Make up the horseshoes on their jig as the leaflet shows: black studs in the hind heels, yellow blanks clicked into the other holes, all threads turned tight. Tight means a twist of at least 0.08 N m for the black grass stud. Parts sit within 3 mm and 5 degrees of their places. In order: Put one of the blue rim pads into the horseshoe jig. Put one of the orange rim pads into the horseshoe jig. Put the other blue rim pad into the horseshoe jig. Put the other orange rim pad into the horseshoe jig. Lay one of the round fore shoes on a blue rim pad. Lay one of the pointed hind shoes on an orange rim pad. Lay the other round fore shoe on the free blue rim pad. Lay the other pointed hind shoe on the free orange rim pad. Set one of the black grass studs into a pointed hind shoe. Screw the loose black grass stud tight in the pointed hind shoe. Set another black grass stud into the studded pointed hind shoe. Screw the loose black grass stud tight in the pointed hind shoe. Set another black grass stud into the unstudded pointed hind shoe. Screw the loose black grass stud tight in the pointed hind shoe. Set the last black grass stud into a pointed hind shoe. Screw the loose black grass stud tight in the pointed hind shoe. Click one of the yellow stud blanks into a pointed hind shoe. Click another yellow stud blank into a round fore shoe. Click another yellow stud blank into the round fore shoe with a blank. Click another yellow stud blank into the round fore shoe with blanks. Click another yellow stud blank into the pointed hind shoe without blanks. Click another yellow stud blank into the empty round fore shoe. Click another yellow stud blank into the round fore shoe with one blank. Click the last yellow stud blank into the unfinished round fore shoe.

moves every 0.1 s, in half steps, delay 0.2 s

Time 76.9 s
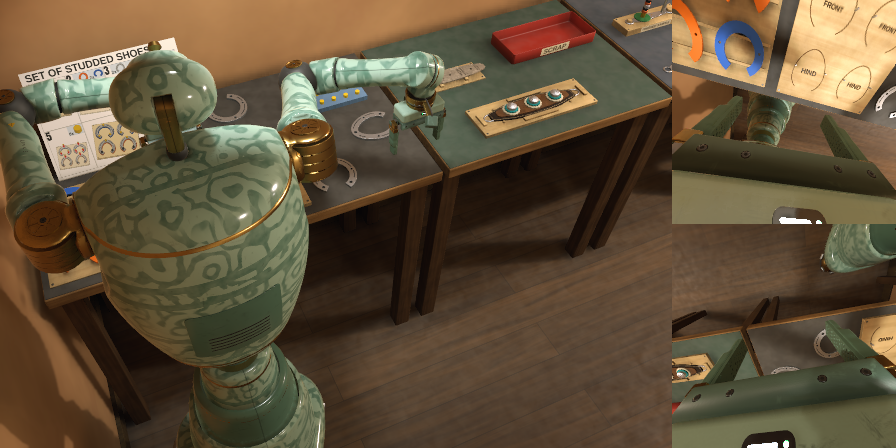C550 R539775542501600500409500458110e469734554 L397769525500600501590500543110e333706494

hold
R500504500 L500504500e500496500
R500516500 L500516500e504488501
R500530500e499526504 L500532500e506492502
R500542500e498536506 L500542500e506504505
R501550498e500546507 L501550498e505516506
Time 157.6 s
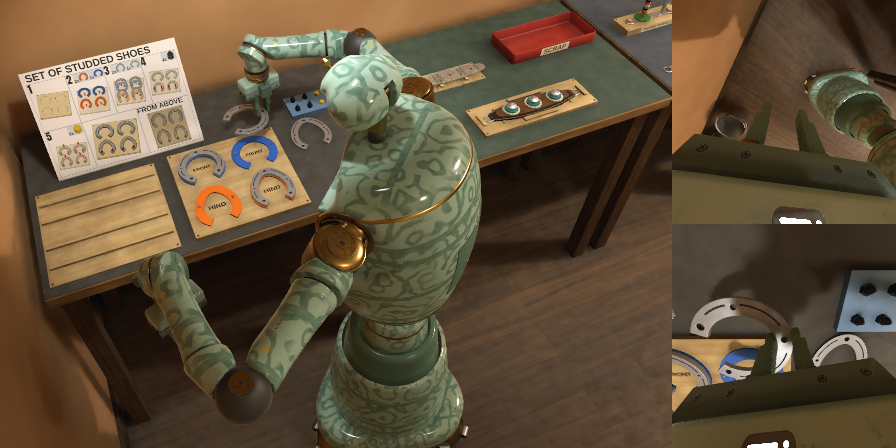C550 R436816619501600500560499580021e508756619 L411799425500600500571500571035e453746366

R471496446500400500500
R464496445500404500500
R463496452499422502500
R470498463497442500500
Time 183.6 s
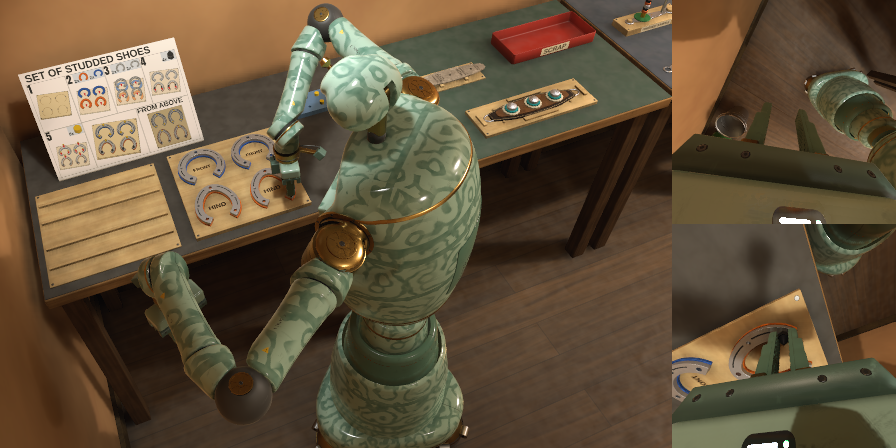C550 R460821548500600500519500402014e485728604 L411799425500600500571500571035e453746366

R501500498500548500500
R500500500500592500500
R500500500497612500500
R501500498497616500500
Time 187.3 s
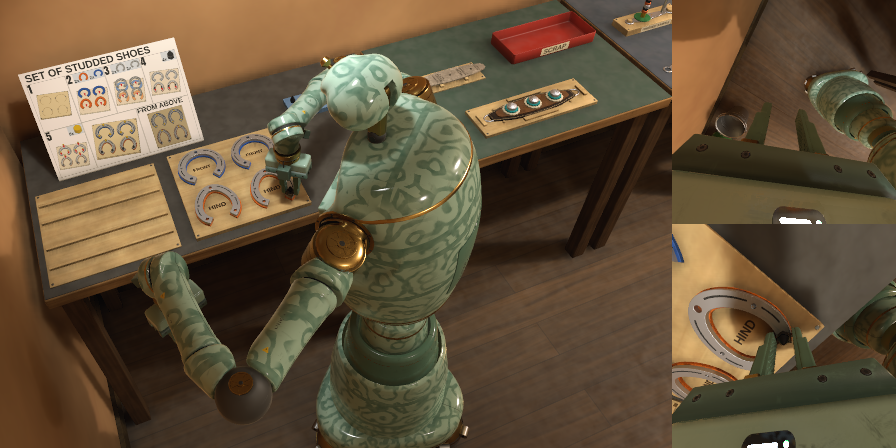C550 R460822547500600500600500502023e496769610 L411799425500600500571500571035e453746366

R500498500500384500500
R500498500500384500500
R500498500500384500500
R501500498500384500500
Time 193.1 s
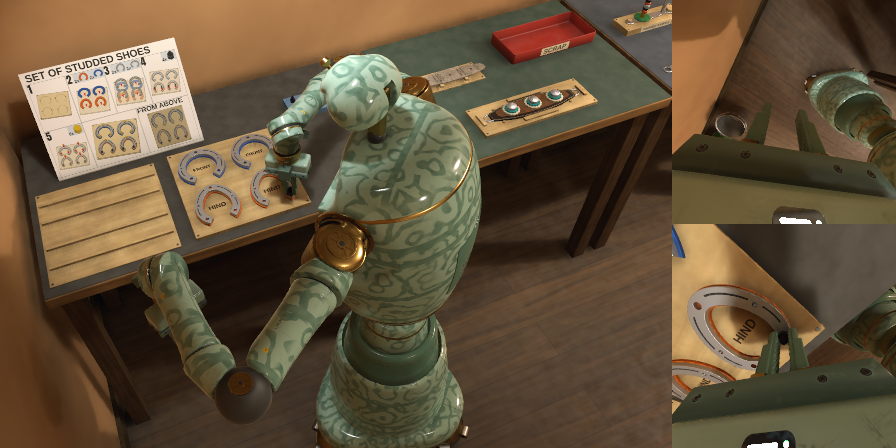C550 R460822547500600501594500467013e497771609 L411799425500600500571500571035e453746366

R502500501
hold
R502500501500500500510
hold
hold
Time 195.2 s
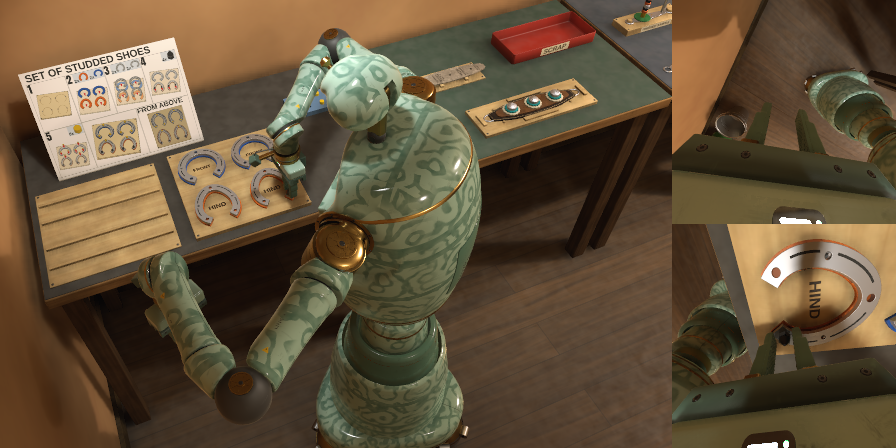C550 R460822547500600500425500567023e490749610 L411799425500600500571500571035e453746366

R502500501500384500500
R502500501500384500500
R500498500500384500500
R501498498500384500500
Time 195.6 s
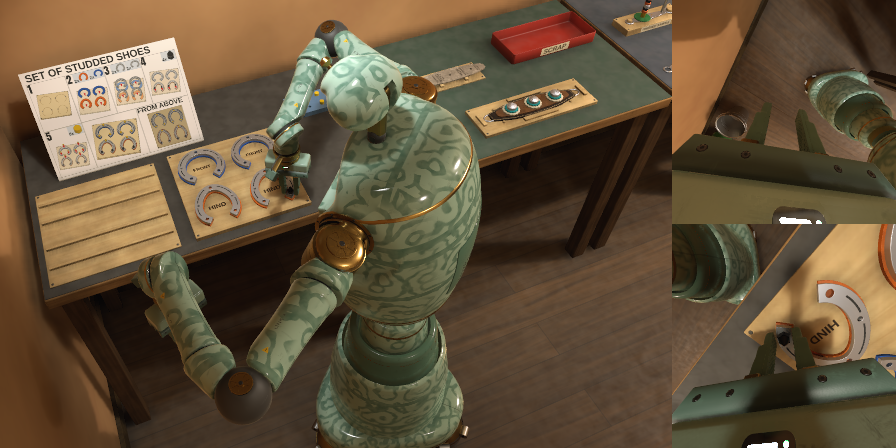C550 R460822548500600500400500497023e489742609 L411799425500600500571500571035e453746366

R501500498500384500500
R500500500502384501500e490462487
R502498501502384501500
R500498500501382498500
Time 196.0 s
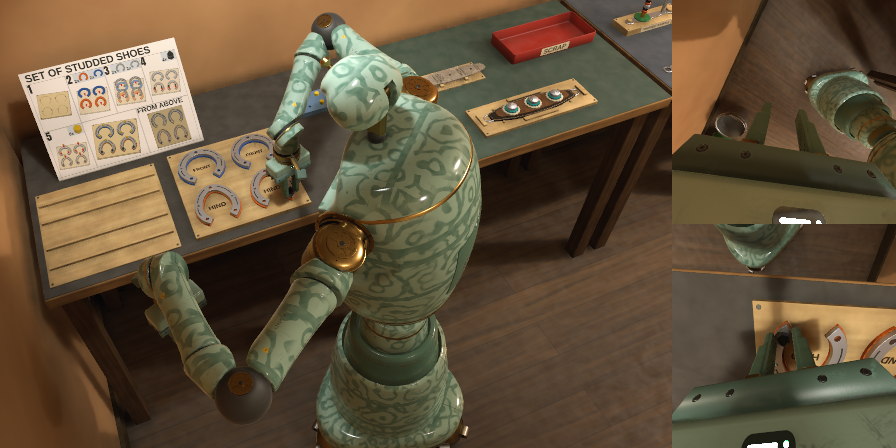C550 R460822547500600500438500421023e487735607 L411799425500600500571500571035e453746366

R500498500501384498500
R500500500500410500500
R503500500500456500500
hold
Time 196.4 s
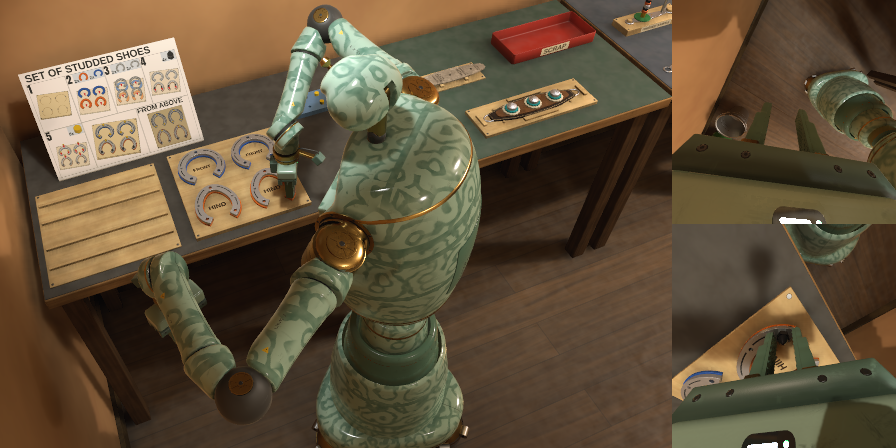C550 R460822547500600500514500401023e485728604 L411799425500600500571500571035e453746366

R500498500
hold
R500498500500500500485
hold
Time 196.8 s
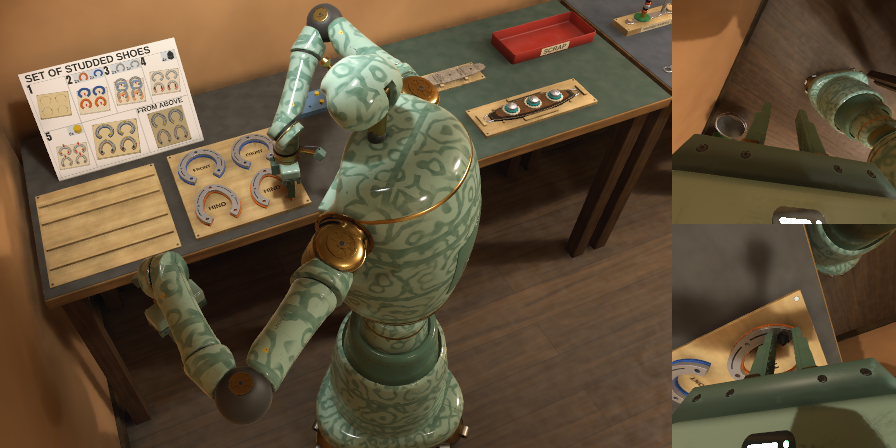C550 R460822547500600500519500402023e485728603 L411799425500600500571500571035e453746366

hold
hold
R503500500500526500500
R503500500500574500494
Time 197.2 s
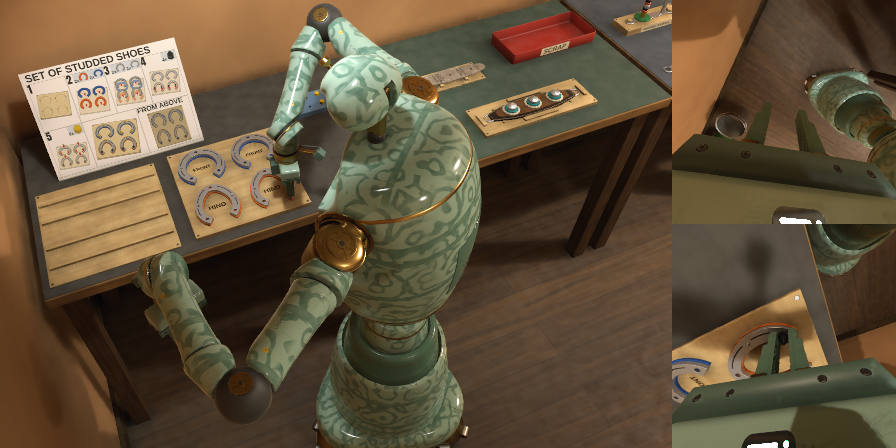C550 R460822548500600500519500402014e485728603 L411799425500600500571500571035e453746366

R501500498500606500500
R503500500500616500500
R503500500499616502500
R501500498499616502500
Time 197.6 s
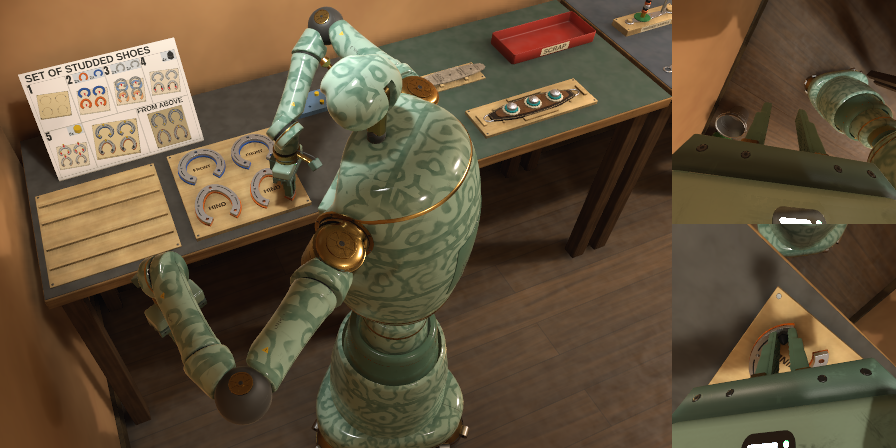C550 R460822548500600500444500417013e486733606 L411799425500600500571500571035e453746366

R501500498498618499500
R501500498497618500500
R501500498499616502500
R501500498499616502500
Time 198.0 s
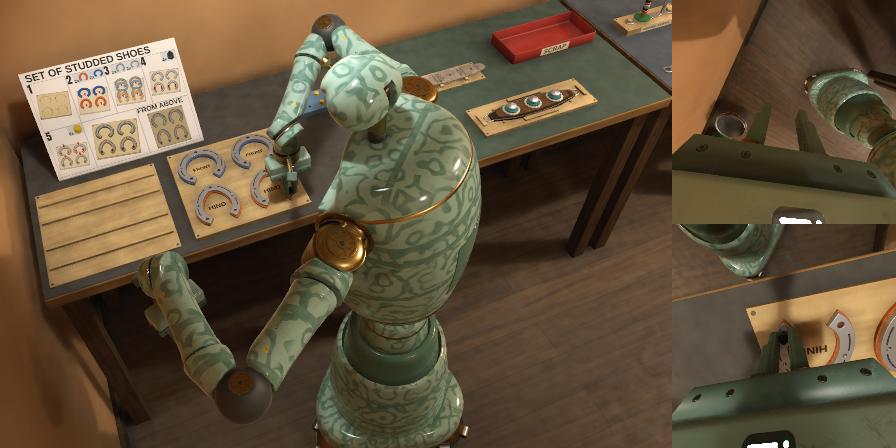C550 R460822548500600501400500490013e488740608 L411799425500600500571500571035e453746366

R501500498497616500500
R501500498497616500500
R501500498499616502500
R501500498499618502500
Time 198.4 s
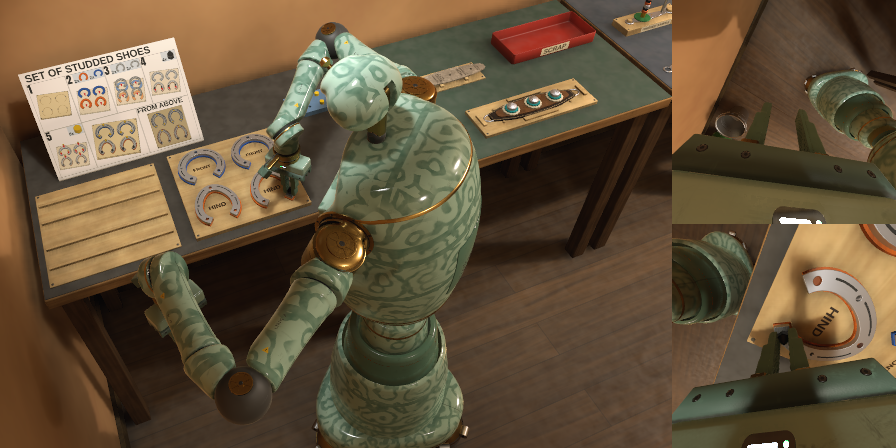C550 R460822548500600500421500561013e490747610 L411799425500600500571500571035e454746366

R500500500499618502500
R500500500500616500500
R500500500500616500500
R500500500499616502500e509528502
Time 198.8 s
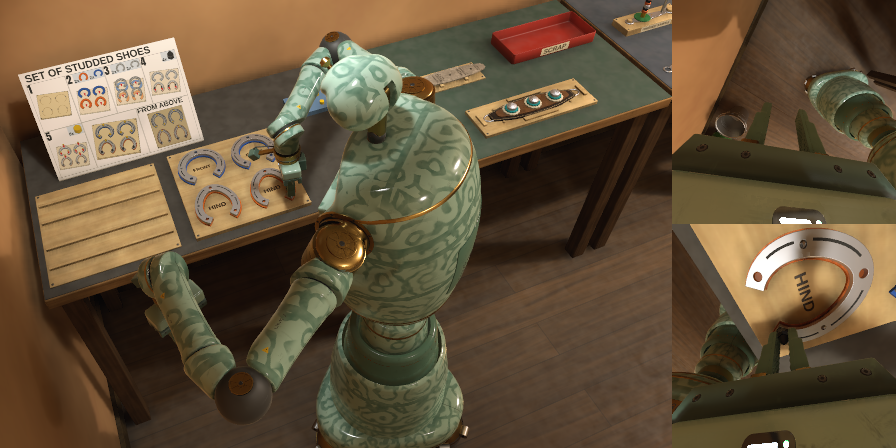C550 R460822547500600500508500600013e492755611 L411799425500600500571500571035e454746366

R503500500499616502500
R503500500500616500500
R500500500498616499500
R500500500497616500500
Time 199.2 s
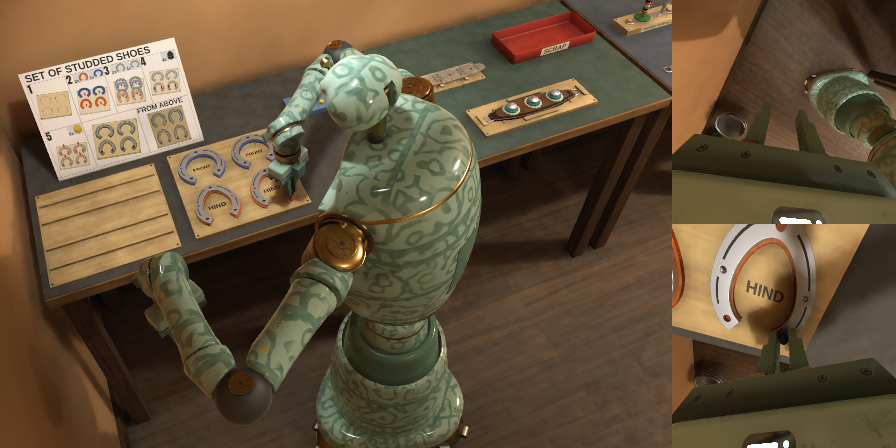C550 R460822547500600501574500567013e494762611 L411799425500600500571500571035e453746366

R500500500499616502500
R501500498500616500500
R501500498500590500500
R503500500500544500500
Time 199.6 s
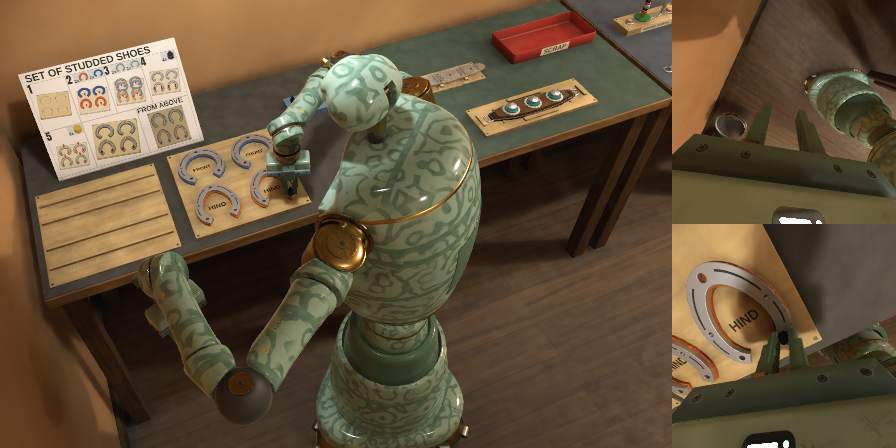C550 R460822547500600500597500477013e496770610 L411799425500600500571500571035e453746366

hold
hold
R502500501500500500510
hold
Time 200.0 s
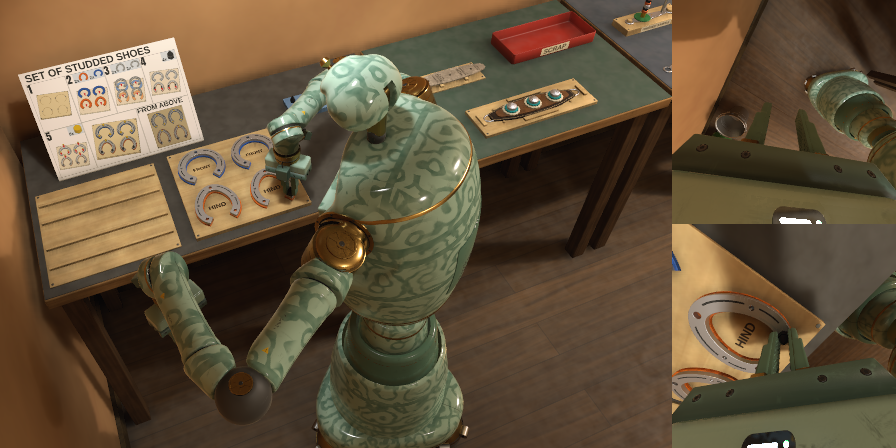C550 R460822547500600500594500467013e497772610 L411799425500600500571500571035e453746366

hold
hold
R501500498500492500500
R501500498500452500500
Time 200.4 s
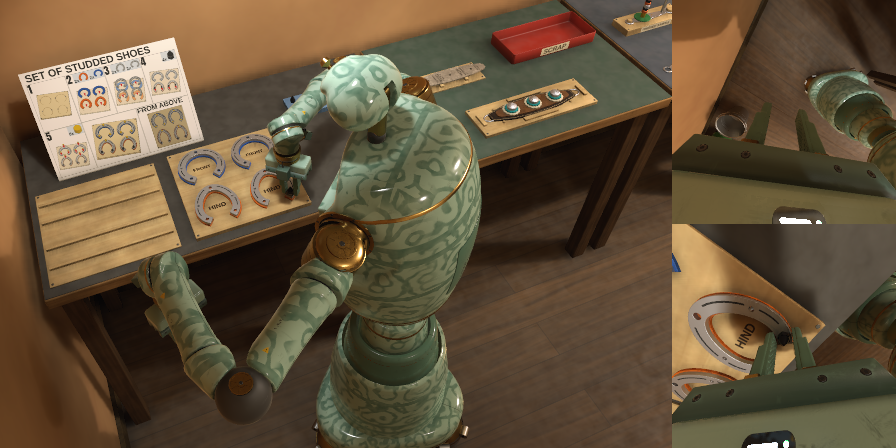C550 R460822548500600500594500467023e497772610 L411799425500600500571500571035e453746366

R500498500500408500500
R499498502500386500500
R500498500500384500500
R501498498500384500500
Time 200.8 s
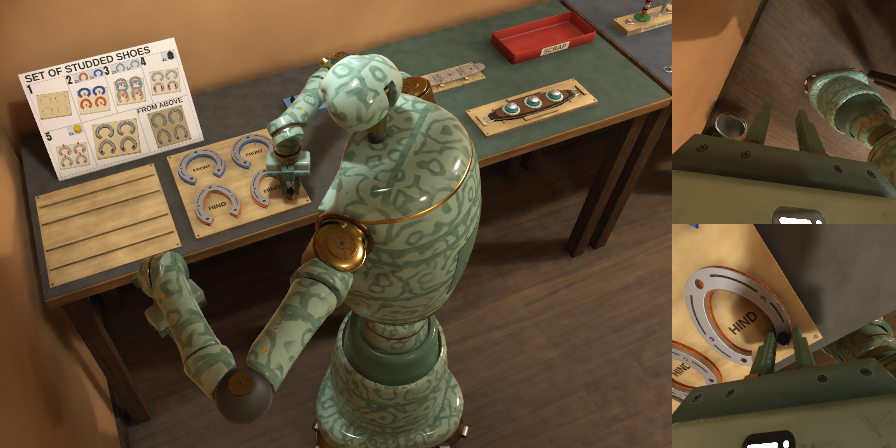C550 R460822548500600500597500523023e495767611 L411799425500600500571500571035e453746366

R501498498500384500500
R500498500500384500500
R500498500500384500500
R500498500500384500500
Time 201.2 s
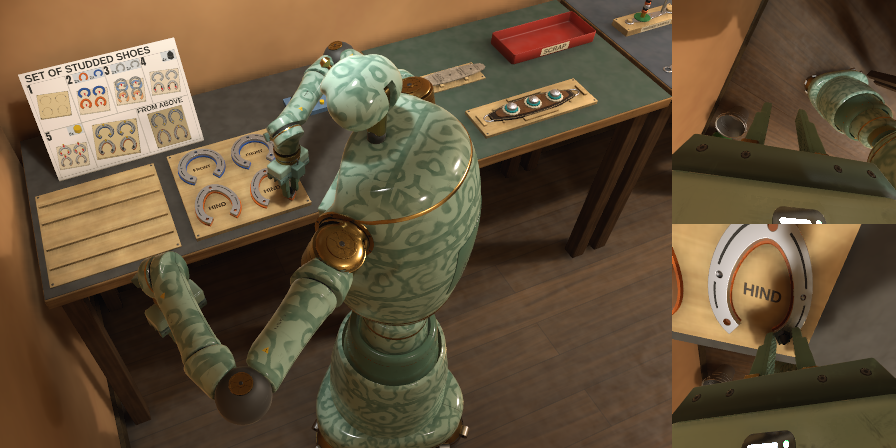C550 R460822547500600500545500589023e493759611 L411799425500600500571500571035e453746366

R500500500500384500500
R500500500500384500500
R501498498500384500500
R501498498500384500500
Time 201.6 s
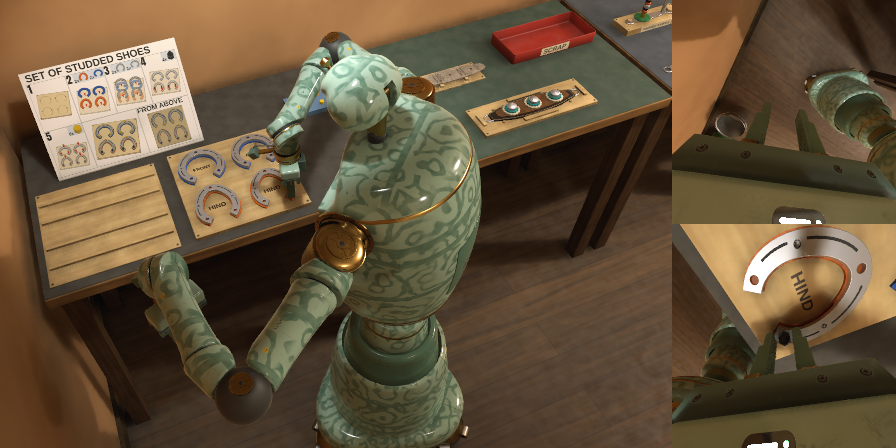C550 R460822548500600500461500592023e491752611 L411799425500600500571500571035e453746366

R502498501500384500500
R502498501500384500500e490460493
R500498500500384500500
R500498500502384501500
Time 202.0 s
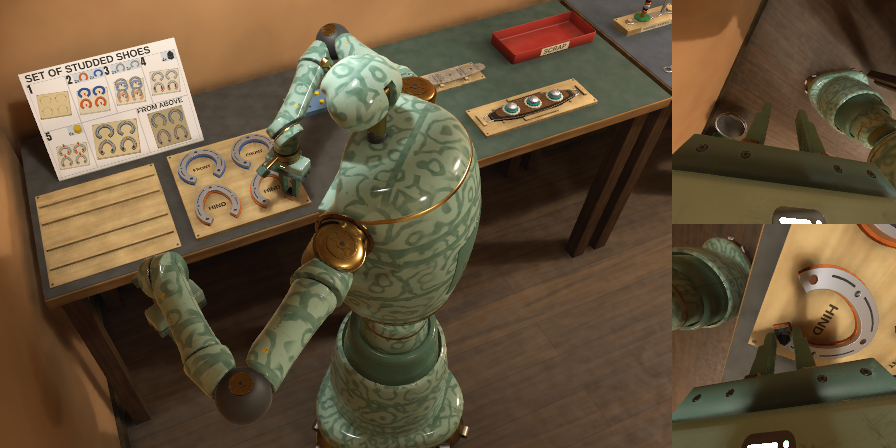C550 R460822548500600500404500529023e489744610 L411799425500600500571500571035e453746366

R500498500500384500500
R501500498500384500500
R500500500500384500500
R502498501501384498500
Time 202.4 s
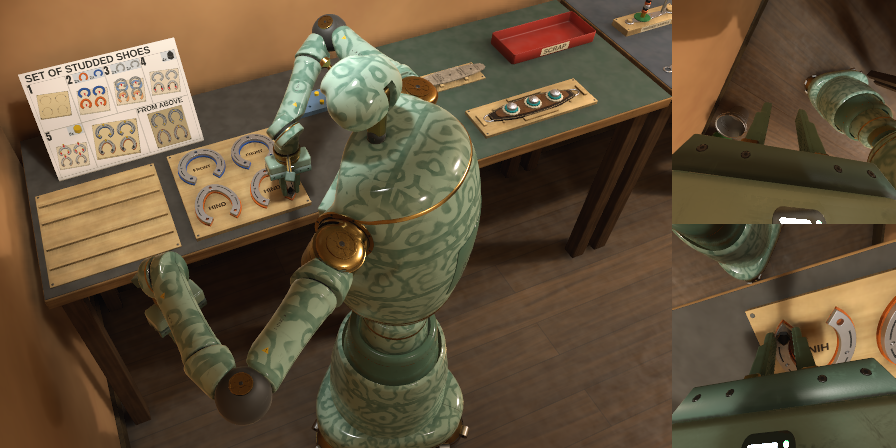C550 R460822547500600500416500445023e487737607 L411799425500600500571500571035e453746366

R500498500502384501500
R501498498502384501500
R501498498501392498500
R500500500501432498500
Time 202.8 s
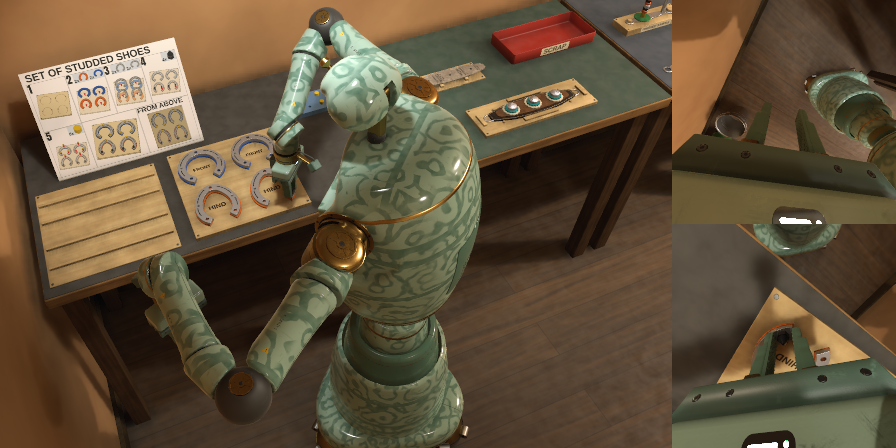C550 R460822547500600500498500400023e485730605 L411799425500600500571500571035e453746366

R500500500500474500500
hold
R502498501
R502498501500502500485
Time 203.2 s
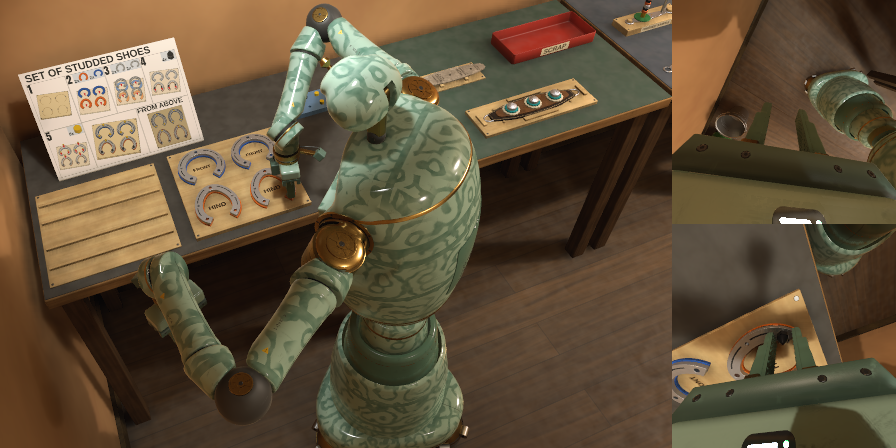C550 R460822547500600500519500402023e485728603 L411799425500600500571500571035e453746366

hold
hold
hold
R501500498500508500500
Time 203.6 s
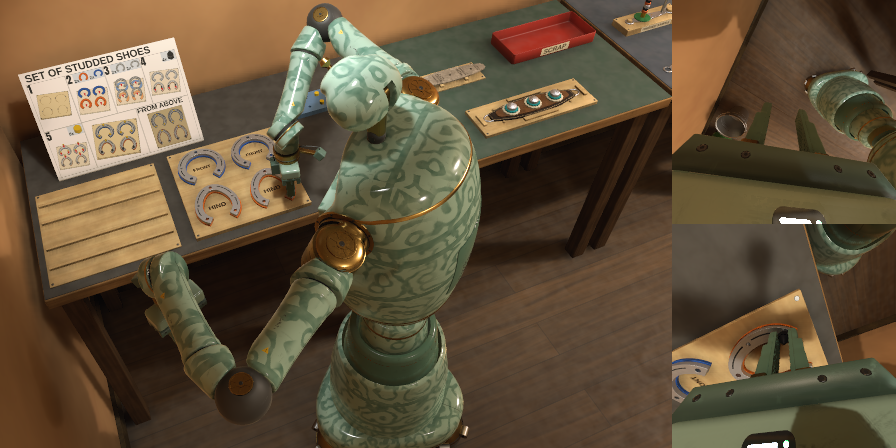C550 R460822548500600500519500402014e485728604 L411799425500600500571500571035e453746366

R501500498500546500494
R500500500500588500500
R500500500500608500500
R500500500499614502500
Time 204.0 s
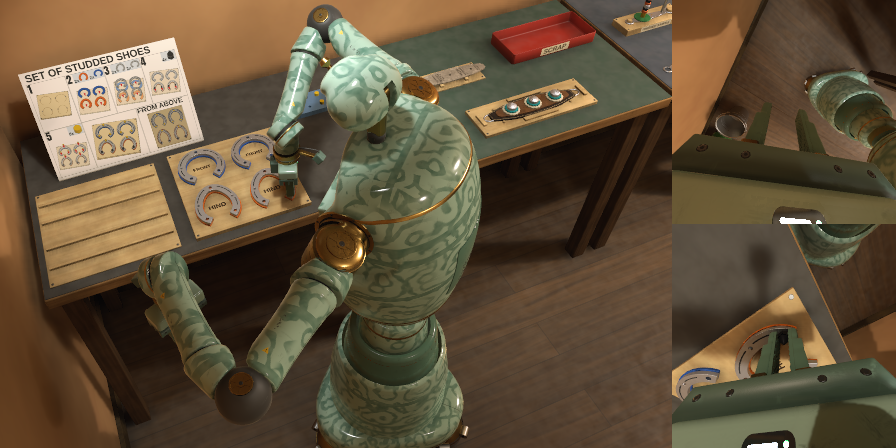C550 R460822548500600500485501401013e485730605 L411799425500600500571500571035e453746366

R503500500499612502500
R503500500497612500500
R501500498497612500500
R500500500498612499500
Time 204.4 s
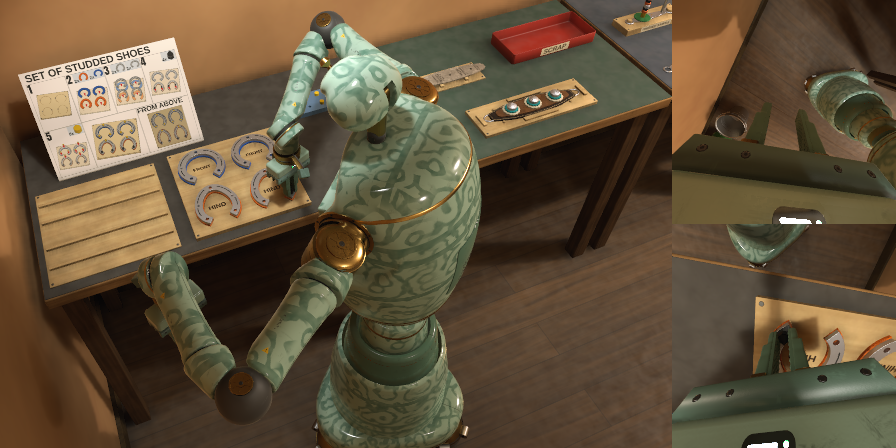C550 R460822548500600500416500445013e487737608 L411799425500600500571500571035e453746366

R500500500500612500500
R500500500499612502500
R503500500499612502500
R503500500500612500500
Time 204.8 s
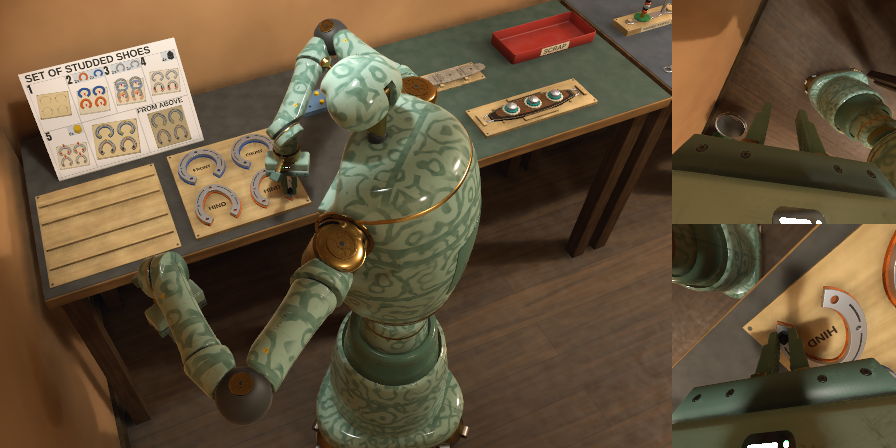C550 R460822547500600500403500526013e489744610 L411799425500600500571500571035e454746366

R501500498500612500500e506524505
R500500500499612502500
R500500500499612502500
R502500501500612500500
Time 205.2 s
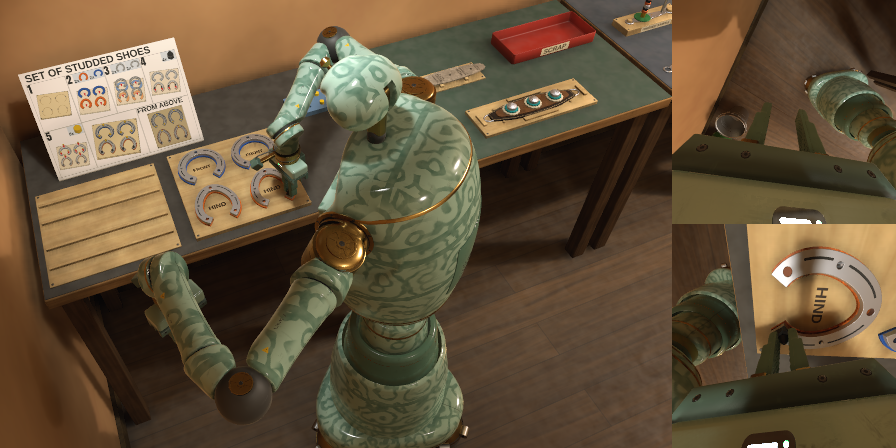C550 R460822547500600500464500593013e491750611 L411799425500600500571500571035e453746366

R501500498498612499500
R501500498499612502500
R501500498499612502500
R500500500500608500500
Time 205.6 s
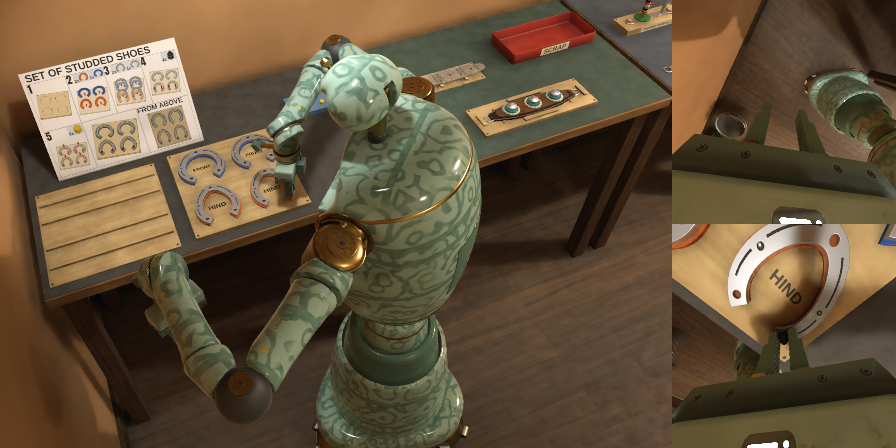C550 R460822547500600500536500593013e493758611 L411799425500600500571500571035e453746366

R502500501498592499500
R503500500498570499500
R503500500500552500500
R502500501500538500500
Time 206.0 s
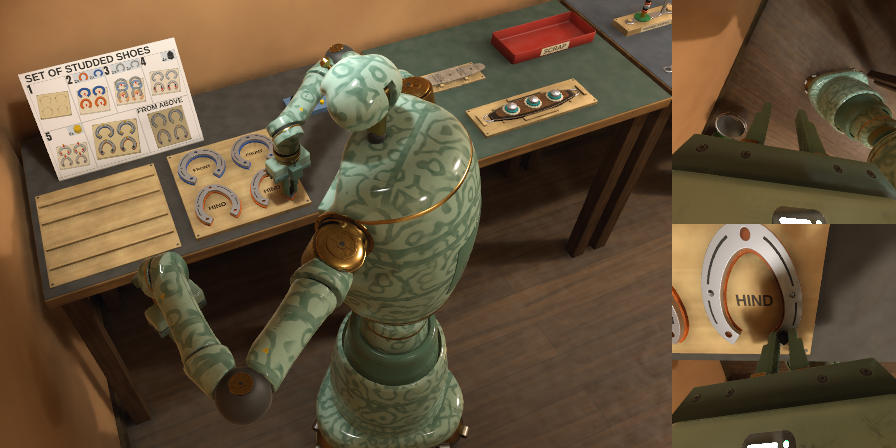C550 R460822547500600500586500550014e495764611 L411799424500600500571500571035e454746366

R502500501500522500500
hold
hold
R502500501500502500511
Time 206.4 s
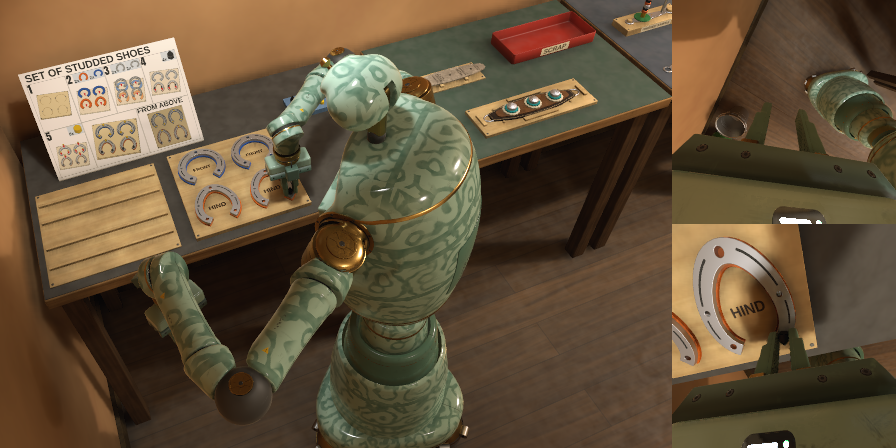C550 R460822547500600500594500535015e495765611 L411799424500600500571500571035e453746366

hold
hold
hold
R501498498
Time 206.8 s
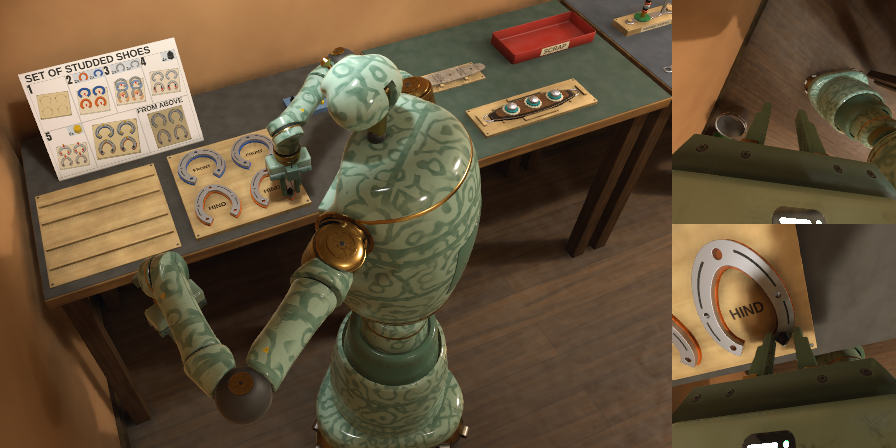C550 R460822547500600500594500534026e495765611 L411799425500600500571500571035e453746366

R503488500
R502476501
R501464508500496500500
R503458520500488500500
R504468548500470500500
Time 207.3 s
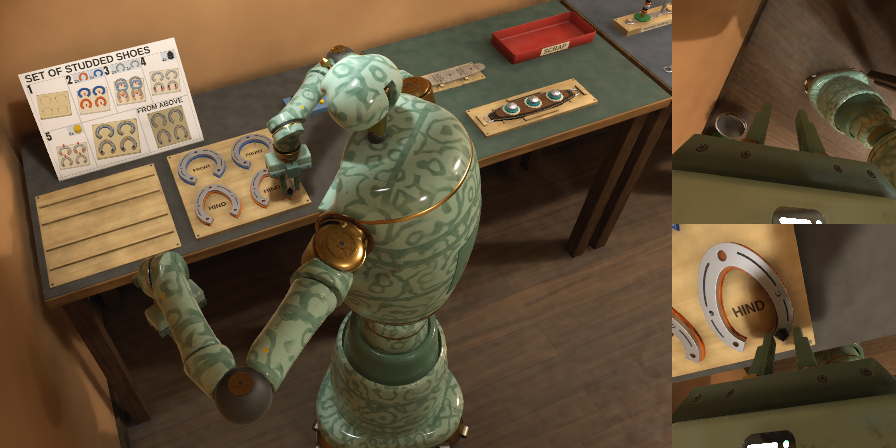C550 R460818548500600500594500535026e495763612 L411799425500600500571500571035e453746366

R507486580500450500500
R509498607500436500500
R510498623500428500500
R511498628503424500500
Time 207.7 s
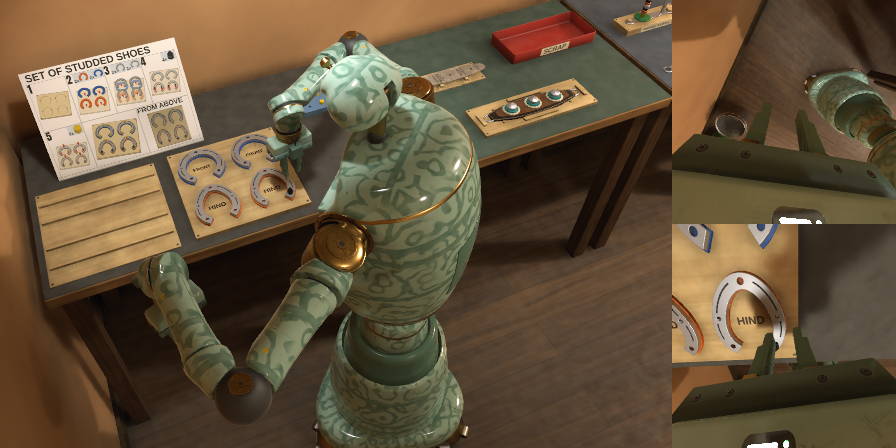C550 R462814567500600499572501569026e508755619 L411799425500600500571500571035e454746366

R511498628503422500500
R511500628503420500500
R509500627502422501500
R511498628500422500500
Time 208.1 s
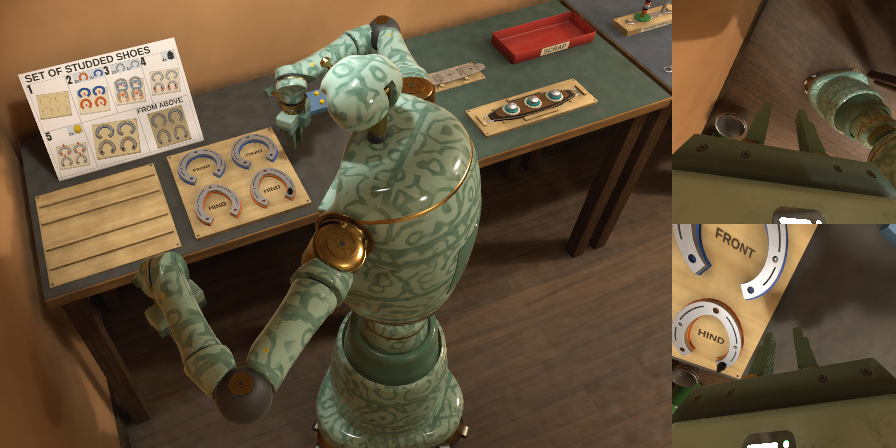C550 R463813592500600500530500595026e527749625 L411799425500600500571500571035e454746366

R512498627501422498500
R511500628503420500500
R509500627502420501500
R509498624502422501500
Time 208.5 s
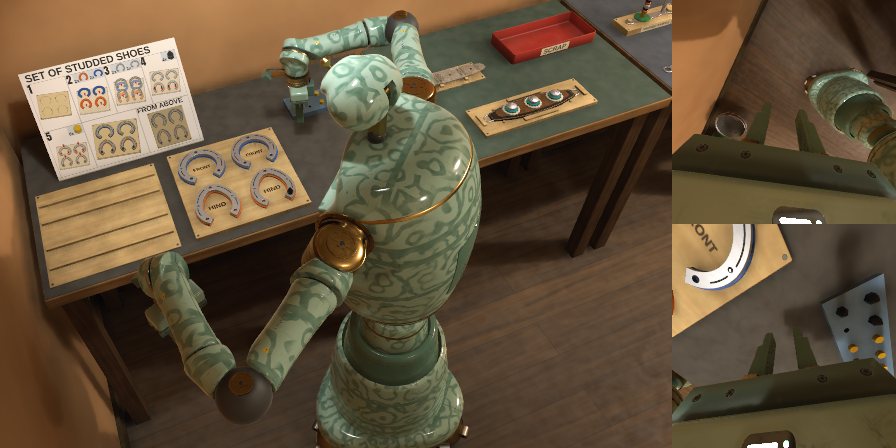C550 R465814620500600499472501596026e536747625 L411799425500600500571500571035e454746366

R510500620503426500500
R507508598503440500500e483492500
R504514571503456500500
R501516538503474500500
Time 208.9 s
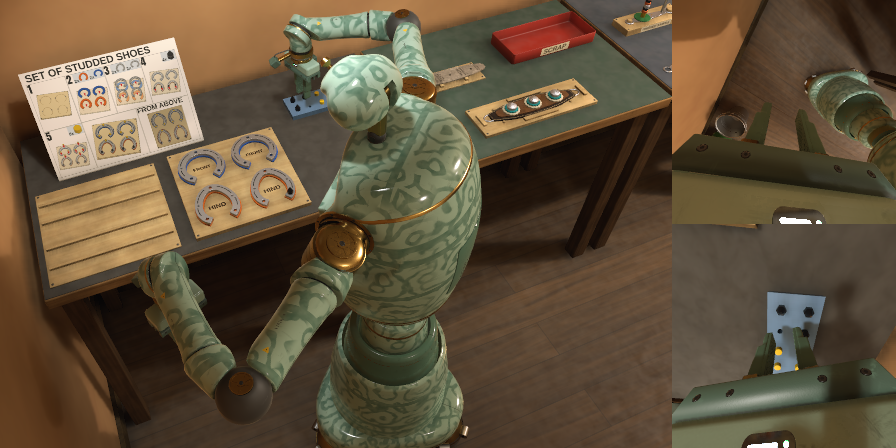C550 R467814645500600499428501569026e535746625 L411799425500600500571500571035e454746366

R500520513
R499514502502496501500
R499506502
R500502500
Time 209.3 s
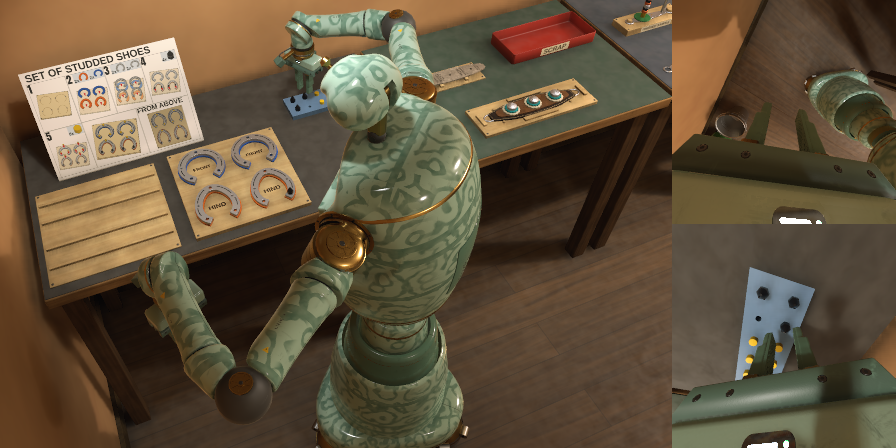C550 R467818650500600500420500560026e533747625 L411799425500600500571500571035e453746366

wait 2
R501500498
hold
R500500500
hold
